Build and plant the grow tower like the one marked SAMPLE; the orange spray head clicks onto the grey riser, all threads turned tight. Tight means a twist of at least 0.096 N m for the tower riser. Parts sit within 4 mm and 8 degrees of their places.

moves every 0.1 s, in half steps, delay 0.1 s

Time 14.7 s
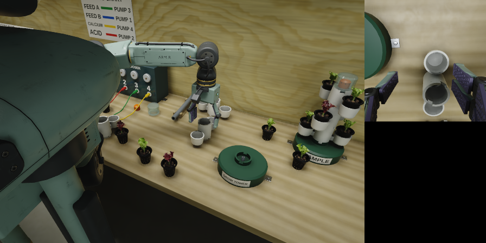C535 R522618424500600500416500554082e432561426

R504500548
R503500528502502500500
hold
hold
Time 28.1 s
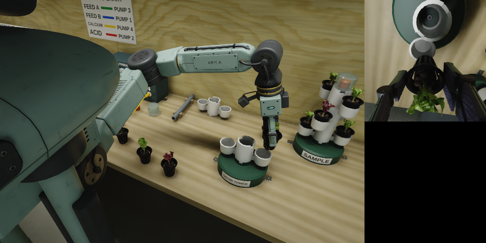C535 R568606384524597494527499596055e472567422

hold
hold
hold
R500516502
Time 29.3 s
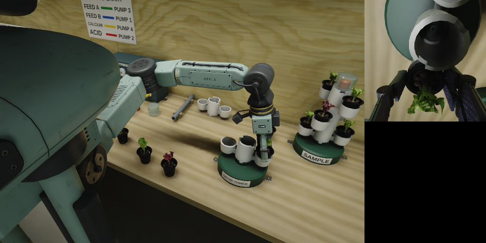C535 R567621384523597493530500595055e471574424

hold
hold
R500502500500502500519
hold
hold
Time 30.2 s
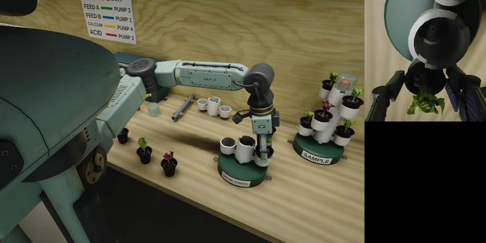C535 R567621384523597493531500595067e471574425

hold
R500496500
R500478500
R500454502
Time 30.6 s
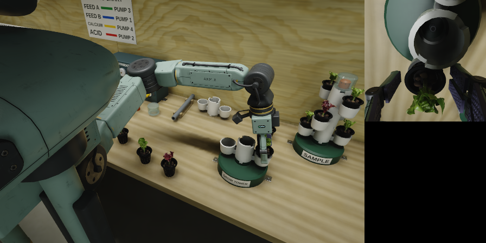C535 R567621384523597493531500595074e471574425

R501426504e501466492
R504410510500498500506e504456487
R514412532500498502500e509456484
R522434557501500504500e516472485
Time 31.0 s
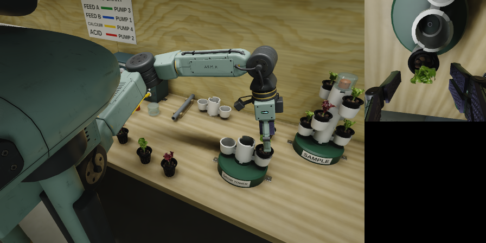C535 R567607385523597493530500595074e471568423

R532472580501500504500e522490488
R536506593501500506500e527504489
R537528599503500506500
R537534597503500506500
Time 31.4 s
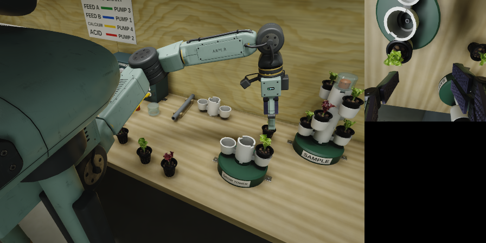C535 R573599400520598493530501595080e476564420

R537536597503500506500
R537540599503500504500e546520482
R537544595505500503500e547514476
R533548588505500503500
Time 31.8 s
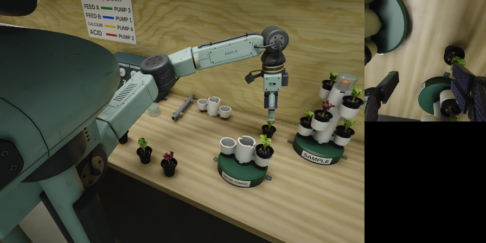C535 R581606420516599493531502595080e484569417

R525552565505500503500
R515552542
R507534519
R503514506
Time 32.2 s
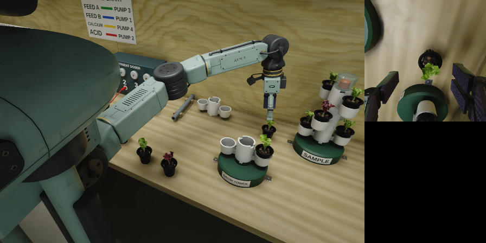C535 R586616434513599495531501595080e493574412

hold
hold
R508516501
R516532499
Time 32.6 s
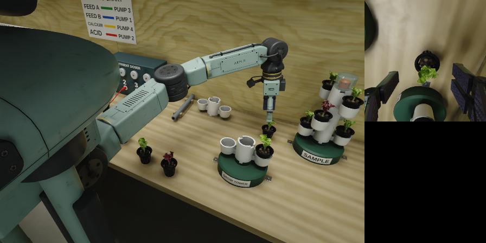C535 R587618435514599496531500595080e493574412

R518550497
R516558497
R510562500
R504558499e501524506
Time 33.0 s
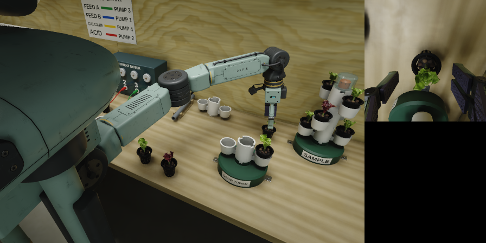C535 R590627434514599496531500595080e496579411

R502546500e499516506
R500532500
R500516500
hold
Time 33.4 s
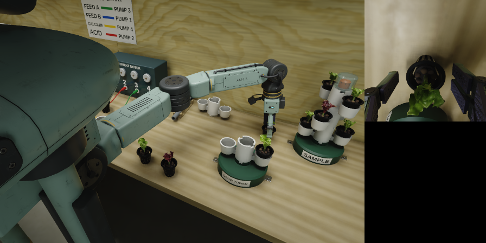C535 R591637434513599496531500595080e496584412

hold
R500500500500500500472
hold
hold
hold
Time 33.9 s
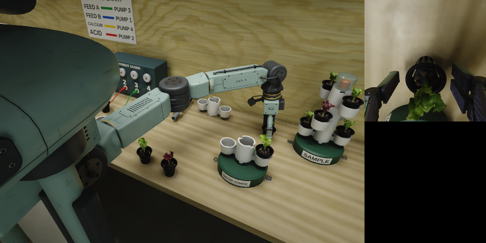C535 R591638434514599496531500595076e496584412

hold
hold
hold
hold
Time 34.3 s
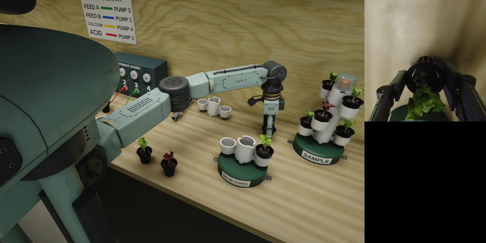C535 R591638434514599496531500595055e496584412

R498478500
R494454499
R477434494
R455428485
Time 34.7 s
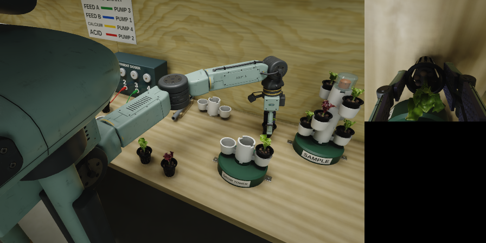C535 R590632434514599496531500595055e495582412

R431432477e424462543
R418442470e410462544
R412452460
R416458449
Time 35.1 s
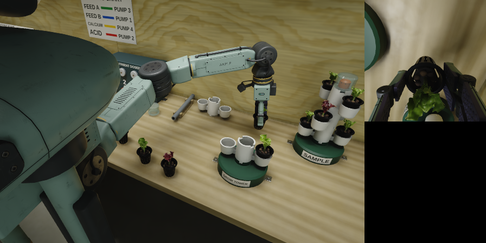C535 R575619429514599497531499595055e480575420

R419464441
R422468434e428480518
R423472428e433478513
R426476423e441480508
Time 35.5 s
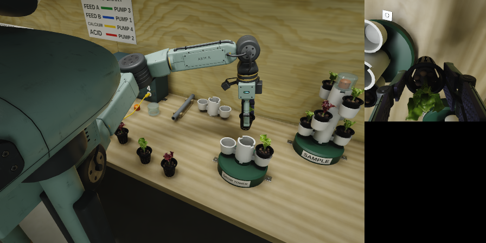C535 R558611417514599497531499595055e463571426

R428482425e446488507
R431488429e452490504
R448500446e466498504
R467512463e478504504
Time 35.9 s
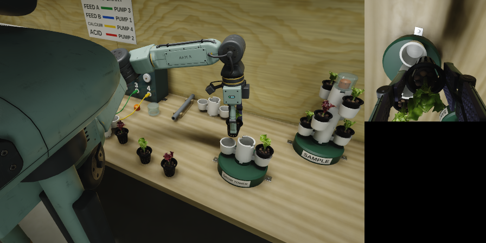C535 R543608402514599497531499595055e451567428

R484512480
hold
hold
hold
R502516500
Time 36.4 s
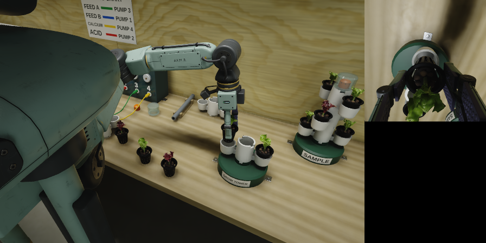C535 R540610399513599496531500595055e448568429

R502532498
R502542498
R500542500
R500534500
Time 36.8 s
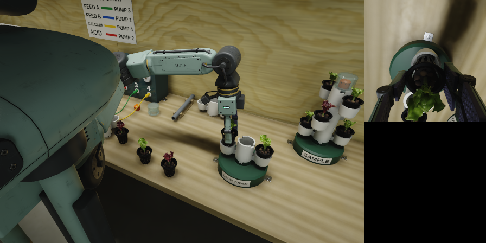C535 R541615398513599496531500595055e448571429

R500526500e500506500
R500514500
hold
hold
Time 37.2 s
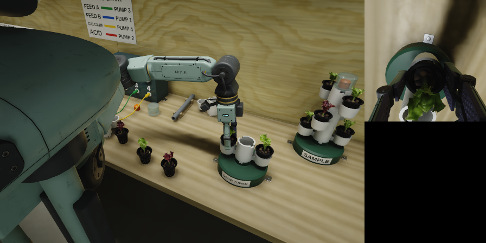C535 R541621399513599496531500595055e448573430

hold
R500500500500500500519
hold
hold
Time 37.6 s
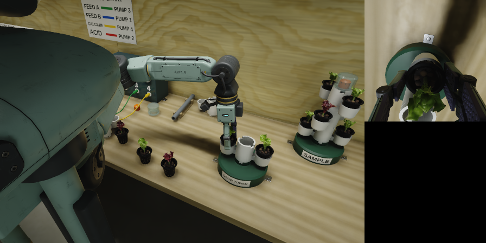C535 R541621399514599496531500595058e448573430

hold
hold
hold
R500488500
R500466500
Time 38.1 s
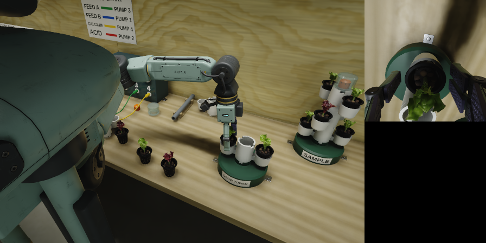C535 R541621399514599496531500595074e448573430

R500436502
R499408506e506456489
R498406527500502502508e504452487
R498422559501506504500
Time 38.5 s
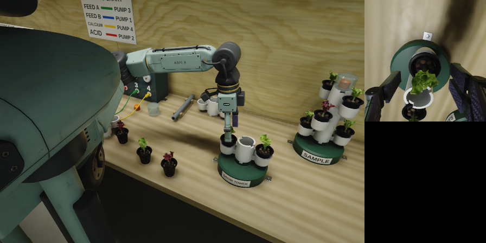C535 R541609399514599496531500595074e448568428

R497458588501510504500
R496494606503510504500
R493522613503510506500e495516505
R494534617503512506500e499516504
